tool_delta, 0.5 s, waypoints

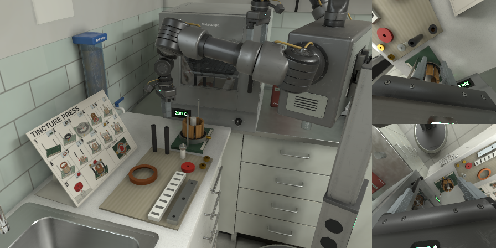R 270 264 1187, 0 100 0, -60 0 -80, 110. L -87 564 1200, 0 100 1, -45 0 89, 34. Base. Camera 1650, 0 46 89, 100 0 0

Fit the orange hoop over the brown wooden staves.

R500500500 L608448505500500502500 B500500500
